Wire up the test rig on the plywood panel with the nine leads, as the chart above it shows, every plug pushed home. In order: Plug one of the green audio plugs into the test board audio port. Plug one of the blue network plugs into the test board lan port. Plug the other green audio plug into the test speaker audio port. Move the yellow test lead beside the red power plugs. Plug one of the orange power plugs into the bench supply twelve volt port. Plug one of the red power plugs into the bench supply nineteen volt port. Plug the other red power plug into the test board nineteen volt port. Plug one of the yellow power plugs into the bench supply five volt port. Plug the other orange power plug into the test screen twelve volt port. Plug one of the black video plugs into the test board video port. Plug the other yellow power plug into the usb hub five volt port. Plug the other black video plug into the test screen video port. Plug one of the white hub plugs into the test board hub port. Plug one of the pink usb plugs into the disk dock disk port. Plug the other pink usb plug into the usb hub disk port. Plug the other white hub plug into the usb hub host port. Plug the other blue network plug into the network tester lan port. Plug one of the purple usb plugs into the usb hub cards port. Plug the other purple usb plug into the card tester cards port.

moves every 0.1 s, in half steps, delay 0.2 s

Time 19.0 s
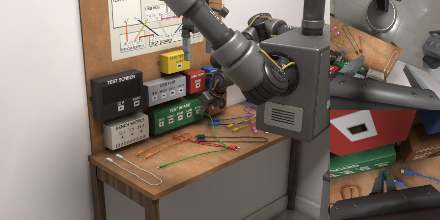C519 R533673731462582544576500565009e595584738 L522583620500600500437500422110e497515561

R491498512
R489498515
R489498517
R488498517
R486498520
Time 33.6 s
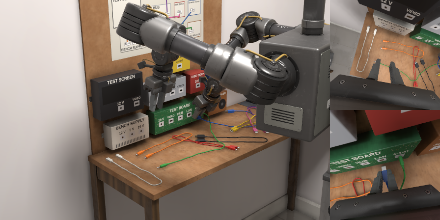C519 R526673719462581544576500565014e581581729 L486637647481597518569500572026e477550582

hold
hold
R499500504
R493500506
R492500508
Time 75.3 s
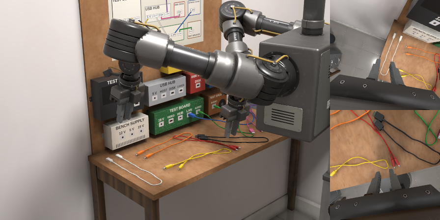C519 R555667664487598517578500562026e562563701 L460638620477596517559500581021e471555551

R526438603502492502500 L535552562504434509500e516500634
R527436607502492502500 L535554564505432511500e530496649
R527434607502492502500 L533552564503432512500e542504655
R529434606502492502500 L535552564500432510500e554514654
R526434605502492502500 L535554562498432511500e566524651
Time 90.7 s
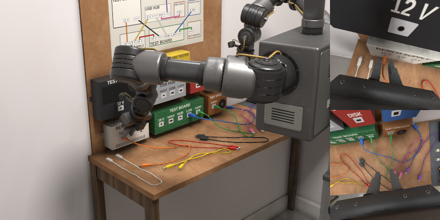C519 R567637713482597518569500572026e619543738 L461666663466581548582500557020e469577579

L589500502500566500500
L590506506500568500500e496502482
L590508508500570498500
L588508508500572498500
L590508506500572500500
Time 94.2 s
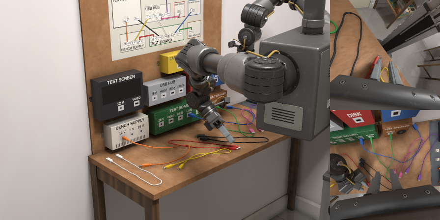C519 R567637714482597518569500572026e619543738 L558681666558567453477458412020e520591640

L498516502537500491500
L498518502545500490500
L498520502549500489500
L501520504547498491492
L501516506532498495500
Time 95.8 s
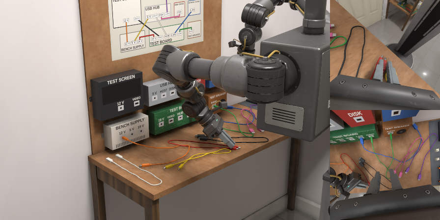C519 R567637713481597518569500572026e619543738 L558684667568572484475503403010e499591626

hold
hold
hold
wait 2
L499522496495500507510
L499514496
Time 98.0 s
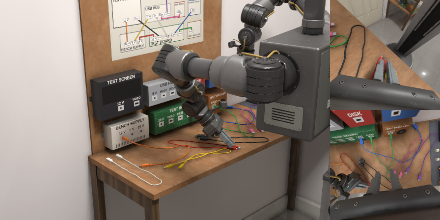C519 R567637714482597518569500572026e619543738 L558684667567572483475501403009e499590627

L502500500500500500510
L500500500500500500509
hold
hold
hold
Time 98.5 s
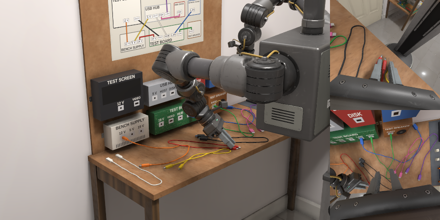C519 R567637713482597518569500572026e619543738 L558684667567572483475501403018e500590627

L494494501
L486484503
L475474506
L467466508
L467468510
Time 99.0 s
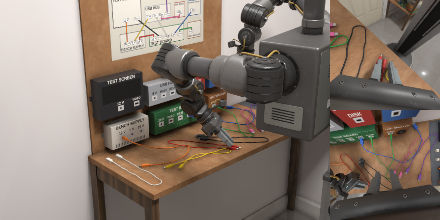C519 R567637713482597518569500572026e619543738 L555680668567572483475501403018e499588626

L475474506
L486486503
hold
hold
hold
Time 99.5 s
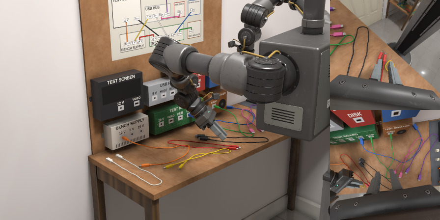C519 R567637713482597518569500572026e619543738 L550676669567572483475501403018e497583625

L505510497501500506500
L513520493503498514500
L522534491504498519500
L528542489505496521500
L529540491504498516500
L521530493
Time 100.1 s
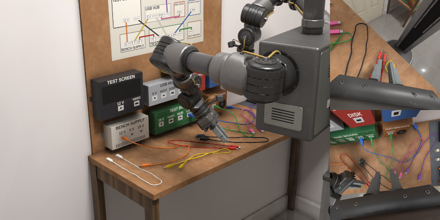C519 R567637713482597518569500572026e619543738 L553680668560579486476501403018e499583627

L510516498
L503508497
L503508497498500500491
hold
hold
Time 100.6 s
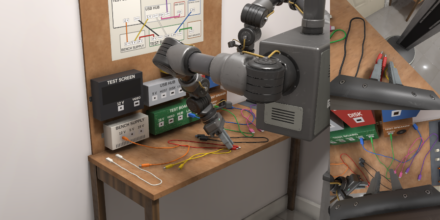C519 R567637713482597518569500572026e619543738 L556685667556582488477501403019e500585627

hold
L503512497
L503518497
L503522497
L502524498
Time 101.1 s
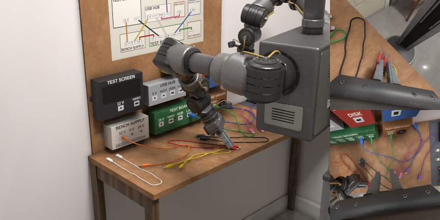C519 R567637713482597518569500572026e619543738 L557685667557582487477501403010e501585628

L502526498e502526502
Le504522501
hold
hold
hold
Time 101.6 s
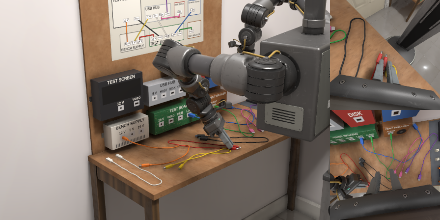C519 R567637713482597518569500572026e619543738 L557685667557581488477502403010e500586627

L503506497
L501484496497496505500
L492464494498482502500
L478452493500466502500
L466464485500448500500
L460480485500438500500
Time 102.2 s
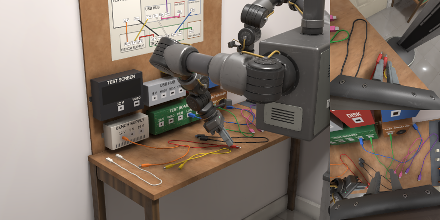C519 R567637714482597518569500572026e619543738 L555680666557582493488501401010e495582622

L456492486500432498500
L456496488500432498500
L456496486500432498500
L458494485500432500500
L456496486500432500500
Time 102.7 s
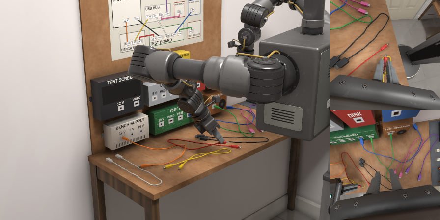C519 R567637713482597518569500572026e619543738 L544676662551582527547500412010e478586602

L456496486500432500500e474512442
L456496486500432500500e481506453
L456496486500432500500
L456496486500432500500
L456494486500432500500
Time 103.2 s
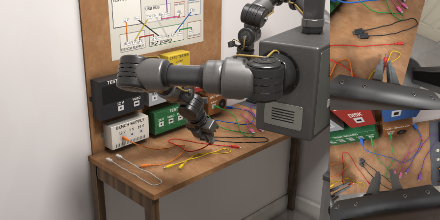C519 R567637713482597518569500572026e619543738 L533675659528582551588500452010e472588588

L456496486500432500500
L456496486500432500500e506480525
L456496486500432500500e517466547
L455496484498432500500e531454571
L457496483498432500500
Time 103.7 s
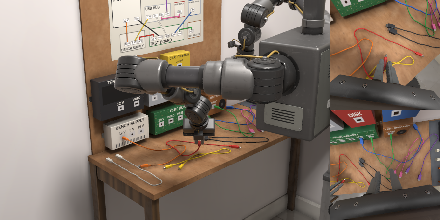C519 R567637713482597518569500572026e619543738 L523674655499582558600499502010e472586589

L457496483498432500500
L458496485498434500500
L460498487498440500500e567472593
L469504491498454502500e550498564
L478512493498470502500
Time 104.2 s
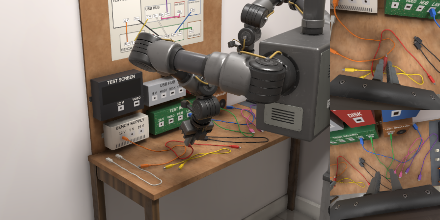C519 R567637713482597518569500572026e619543738 L513673651470582549584499554010e485575611

L487512495498484502500
hold
hold
hold
hold
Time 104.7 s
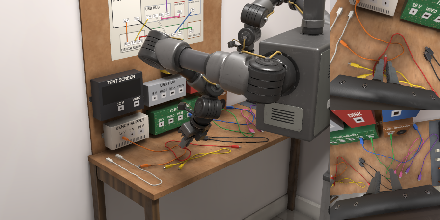C519 R567637713482597518569500572026e619543738 L510675650463582544576500565010e490576617

L484504502
L468510505
L447516510
L437522512e440538419
L433530513e443552413
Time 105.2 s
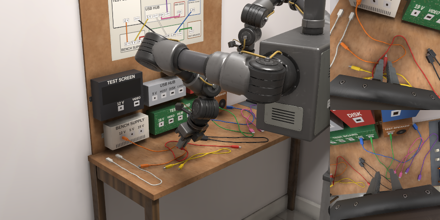C519 R567637713482597518569500572026e619543738 L503677652462582543576500565010e484579610

L443538511e459554427
L463538507
L484534504
L496526501
L500522500
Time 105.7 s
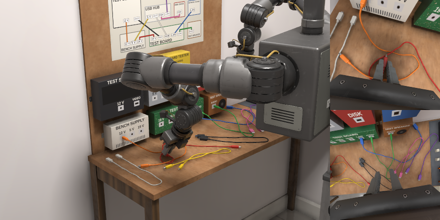C519 R567637713482597518569500572026e619543738 L493685654463582543576500565010e476589596

L500518500
L500516500
hold
hold
L500512500500500498495
L500512500500500498495
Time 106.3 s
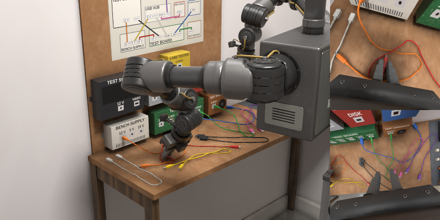C519 R567637713481597518569500572026e619543738 L493687654462581544576500565011e475591595

L500512500498500498495
hold
L500510500
L500496500500500498500
L498476502
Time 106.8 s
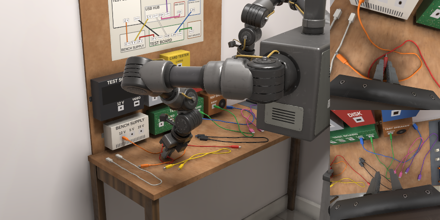C519 R567637713482597518569500572026e619543738 L493687654462582544576500565010e475591596

L489450515
L477432532
L456436557e501446506
L440452577500500502500e506462509
L435470583e507480515
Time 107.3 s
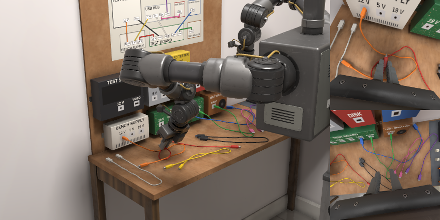C519 R567637713482597518569500572026e619543738 L489676660463582544576500565010e475582596

L443484573e508496517
L457496553e507504513
L473506535e505512511
L487506515e502508508
L495504507
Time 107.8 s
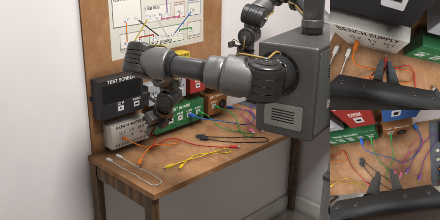C519 R567637713482597518569500572026e619543738 L476672675462582544576500565010e477581599

hold
hold
hold
L498500500
L495500503
L492500508
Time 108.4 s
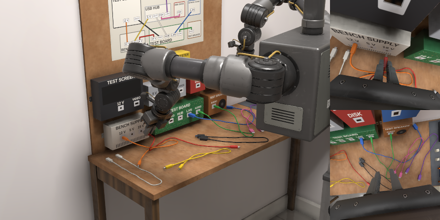C519 R567637713482597518569500572026e619543738 L475673676462581544576500565010e477581599

L492498510
L492498510
L492500508
L492500508
L492498510
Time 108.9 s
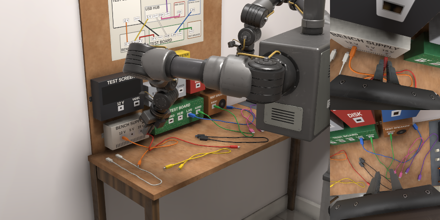C519 R567637713482597518569500572026e619543738 L474673678462582544576500565010e478581600

L491498512
L487498515
L485498516
L484498518
L484498518
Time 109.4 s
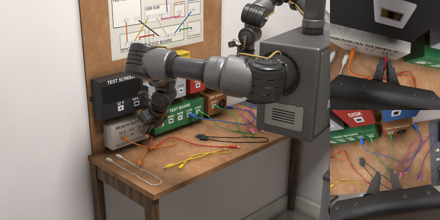C519 R567637713482597518569500572026e619543738 L472673679463582543576500565010e478582601

L482498521
L479498523
L476498528
L495506505500500500500
hold
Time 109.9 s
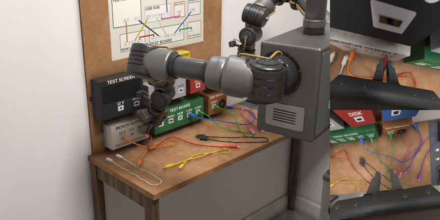C519 R567636712481596518569500572026e619543738 L472673680464583542576500565010e479582602

hold
hold
L495506507
hold
L498504502500500500500
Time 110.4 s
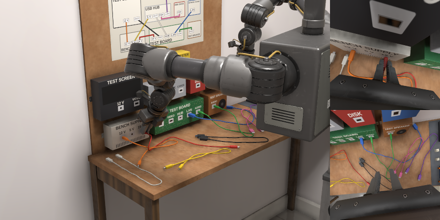C519 R567637713482597518569500572026e619543738 L472673680464583542576500565010e478582602

hold
hold
hold
L500500500
hold
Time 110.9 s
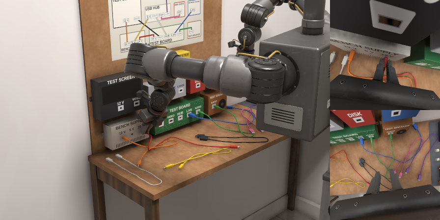C519 R567637713482597518569500572026e619543738 L472673680463583542576500565010e478582601

hold
hold
hold
L500500500500500500510
hold
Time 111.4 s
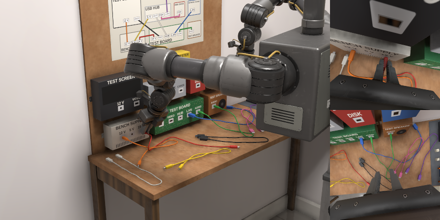C519 R567637713482597518569500572026e619543738 L472673680464583542576500565010e478582601

hold
hold
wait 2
L503492497
L506478492
L522466487500510500500
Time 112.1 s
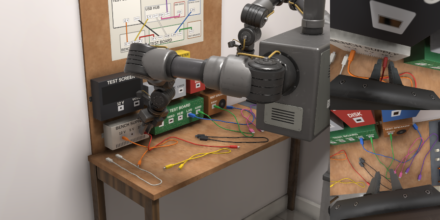C519 R567637713482597518569500572026e619543738 L472673680464583542576500565020e478581601

L542464484500528500500
L560474484500546500500
L570488490502558500500
L574500493502566500500
L575506495500568500500
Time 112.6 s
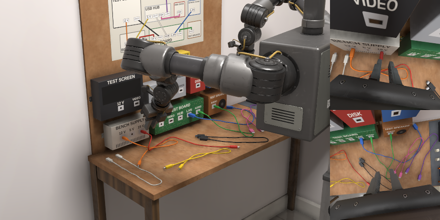C519 R567637713482597518569500572026e619543738 L483666677475583550590501543020e475576594

L575508497500570500500e491502478
L575508497500568498500
L575506495502568498500
L574506493502568498500
L574508493502570500500
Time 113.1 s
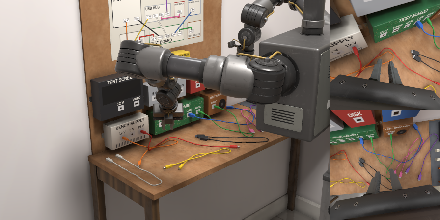C519 R567637713482597518569500572026e619543738 L499667676504583556600500493020e473577589

L575508495500570500500
L575506495500568500500
L575506495500566500500e520496543
L573506496500566498500e527490553
L573506496500568498500
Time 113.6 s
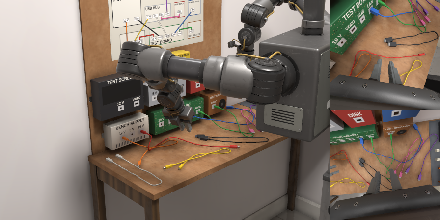C519 R567637713482597518569500572026e619543738 L519669674536583543576500435020e475578594

L572506494502568498500
L574508491502568500500
L572508494500568500500
L574506493500568500500
L570508494500564500500
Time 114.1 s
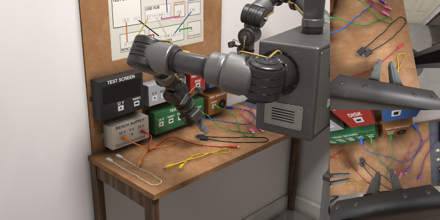C519 R567637713482597518569500572026e619543738 L535671673554582519533500406020e485576610

L566506493500560500500
L550514495500548500500
L532524497500530500500e542522538
L516526498500516500500e517528519
L506514499
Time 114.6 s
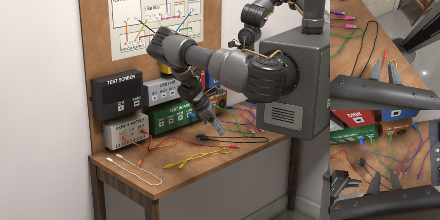C519 R567637713482597518569500572026e619543738 L551674672557582491483500401020e499576626

L500504498
hold
hold
L510510500500498500500
L520520497
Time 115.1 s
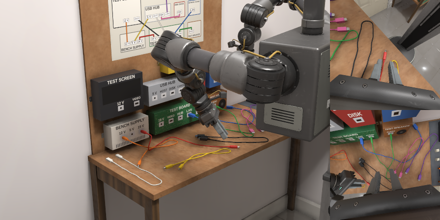C519 R567637713482597518569500572026e619543738 L552676671556582489481500402020e500579627

L532534495500498500500
L536540494500498500500
L532538495
L522528497
L510516498
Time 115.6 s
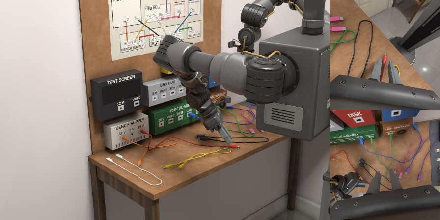C519 R567637713482597518569500572026e619543738 L558683671557582490482500402020e502585629

L503506497
hold
L500498500500500500490
hold
L500500500
hold
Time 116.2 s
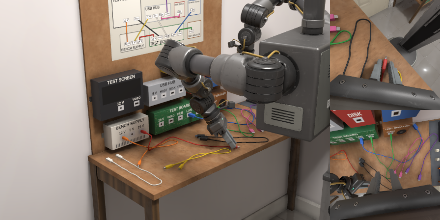C519 R567637713482597518569500572026e619543738 L560686670557582490482500402020e502587629

hold
L500508498
L500514498
L500516498
L500514500
hold
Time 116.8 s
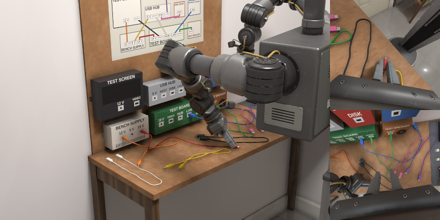C519 R567637713482597518569500572026e619543738 L560687670557582490482501402011e502588629

hold
hold
L500512500500498500495
L500512500500498502495
L500512500500500502495
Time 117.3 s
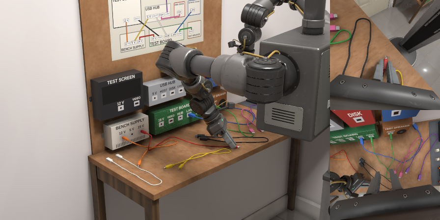C519 R567637713482597518569500572026e619543738 L560687670557581490482500402010e502588629

hold
L500508500
L500490500
L498470500500496500500
L485452506500482500500
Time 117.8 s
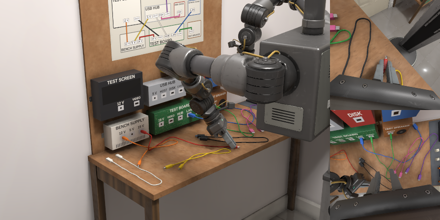C519 R567637713482597518569500572026e619543738 L560686670557582490482500402010e502587629

L469450509500464500500
L454464515500446500500
L447480518500436498500
L443492519500432498500
L441492522500432500500
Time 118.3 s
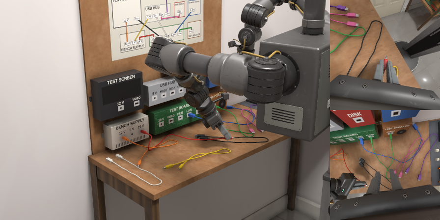C519 R567637713482597518569500572026e619543738 L552677673557582508515500401010e491583618

L441492520500432500500
L441492520500432500500
L441494520502432500500
L439492520500430500500
L441492520500430500500
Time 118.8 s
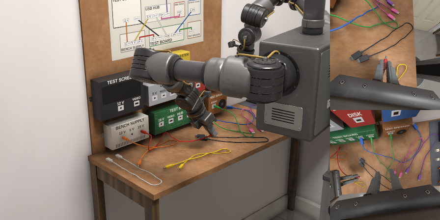C519 R567637713482597518569500572026e619543738 L538675678543582538567499426010e480587604

L440492518500432500500
L440494518500432502500
L440494518500432502500
L441492520500430500500
L441492520500430500500
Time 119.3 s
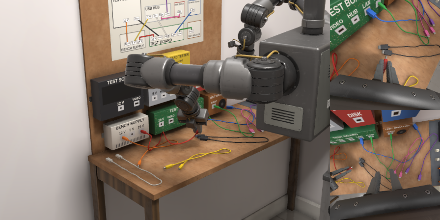C519 R567637713482597518569500572026e619543738 L523674682515582556597500475010e477589599

L440492518500432500500
L440492518500430502500
L440492518500430502500e535486554
L439492520500430502500
L439496522500438500500
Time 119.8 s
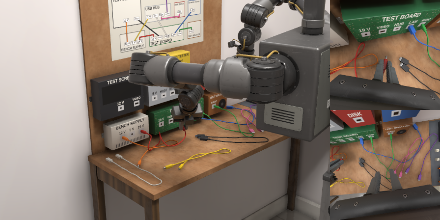C519 R567637713482597518569500572026e619543738 L506672687478581554592499539010e482588607

L442502526498446500500
L453510527498466500500
L466512528
L482510519
L494504508500500500500
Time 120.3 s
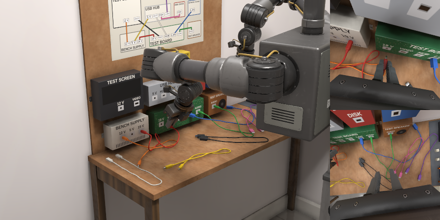C519 R567637713482597518569500572026e619543738 L495673693462582544576500565010e489589617

hold
hold
hold
L497500503
L493498506
L492498508
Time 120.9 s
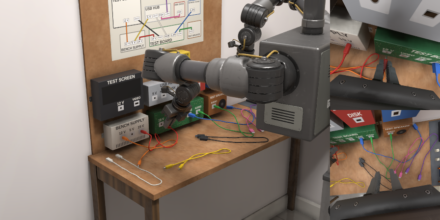C519 R567637713482597518569500572026e619543738 L494673695462582544576500565010e490590617

L492498510
L492500510
L492500508
L492500510
L491500512
